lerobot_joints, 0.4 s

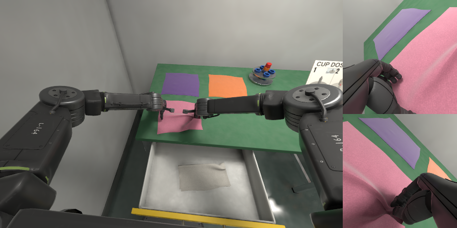R joints 88 21 -123 84 -135 50 -85, 603 -89 873, 1 0 -100, 100 -5 1, 0, tips 10 34 103, 19 41 105, 3 46 105, -10 39 102, -23 40 92. L joints 79 26 -110 81 43 -49 78, 614 96 868, 0 0 -100, -100 6 0, 66, tips 13 0 104, 18 -78 105, 3 -79 106, -11 -79 103, -23 -80 90. Torso joints 776. Base. Head 5 50. Camera 132 7 1442, 64 6 -77, 9 -100 0
{"right_j1.pos": 88.0, "right_j2.pos": 21.4, "right_j3.pos": -122.7, "right_j4.pos": 84.2, "right_j5.pos": -135.2, "right_j6.pos": 49.8, "right_j7.pos": -85.2, "right_grip.pos": 0, "right_thumb_x.pos": 10.1, "right_thumb_y.pos": 34.2, "right_thumb_z.pos": 103.3, "right_index_x.pos": 18.7, "right_index_y.pos": 41.2, "right_index_z.pos": 105.3, "right_middle_x.pos": 3.2, "right_middle_y.pos": 45.7, "right_middle_z.pos": 105.3, "right_ring_x.pos": -10.1, "right_ring_y.pos": 38.5, "right_ring_z.pos": 102.5, "right_little_x.pos": -23.3, "right_little_y.pos": 40.0, "right_little_z.pos": 91.9, "left_j1.pos": 79.5, "left_j2.pos": 26.3, "left_j3.pos": -109.7, "left_j4.pos": 81.2, "left_j5.pos": 43.0, "left_j6.pos": -48.7, "left_j7.pos": 77.9, "left_grip.pos": 82, "left_thumb_x.pos": 12.8, "left_thumb_y.pos": -0.2, "left_thumb_z.pos": 104.4, "left_index_x.pos": 17.8, "left_index_y.pos": -78.2, "left_index_z.pos": 105.4, "left_middle_x.pos": 2.9, "left_middle_y.pos": -78.9, "left_middle_z.pos": 105.7, "left_ring_x.pos": -10.8, "left_ring_y.pos": -78.6, "left_ring_z.pos": 102.6, "left_little_x.pos": -23.2, "left_little_y.pos": -79.8, "left_little_z.pos": 89.9, "t1.pos": 776.5, "forward.pos": 0.0, "left.pos": 0.0, "turn_left.pos": 0.0, "pan.pos": 5.0, "tilt.pos": 50.0}

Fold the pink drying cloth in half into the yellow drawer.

{"right_j1.pos": 89.9, "right_j2.pos": 22.3, "right_j3.pos": -122.2, "right_j4.pos": 85.6, "right_j5.pos": -132.6, "right_j6.pos": 50.2, "right_j7.pos": -86.9, "right_grip.pos": 0, "right_thumb_x.pos": 15.3, "right_thumb_y.pos": 54.0, "right_thumb_z.pos": 94.3, "right_index_x.pos": 15.7, "right_index_y.pos": 26.6, "right_index_z.pos": 98.3, "right_middle_x.pos": 3.7, "right_middle_y.pos": 39.6, "right_middle_z.pos": 102.6, "right_ring_x.pos": -10.0, "right_ring_y.pos": 38.3, "right_ring_z.pos": 102.4, "right_little_x.pos": -23.2, "right_little_y.pos": 39.9, "right_little_z.pos": 91.9, "left_j1.pos": 79.5, "left_j2.pos": 26.3, "left_j3.pos": -109.5, "left_j4.pos": 83.0, "left_j5.pos": 41.4, "left_j6.pos": -50.8, "left_j7.pos": 79.8, "left_grip.pos": 82, "left_thumb_x.pos": 12.9, "left_thumb_y.pos": 0.4, "left_thumb_z.pos": 104.5, "left_index_x.pos": 17.7, "left_index_y.pos": -78.7, "left_index_z.pos": 105.4, "left_middle_x.pos": 3.3, "left_middle_y.pos": -79.4, "left_middle_z.pos": 105.1, "left_ring_x.pos": -10.8, "left_ring_y.pos": -78.4, "left_ring_z.pos": 102.5, "left_little_x.pos": -23.4, "left_little_y.pos": -79.4, "left_little_z.pos": 89.8, "t1.pos": 776.5, "forward.pos": 0.0, "left.pos": 0.0, "turn_left.pos": 0.0, "pan.pos": 5.1, "tilt.pos": 50.0}
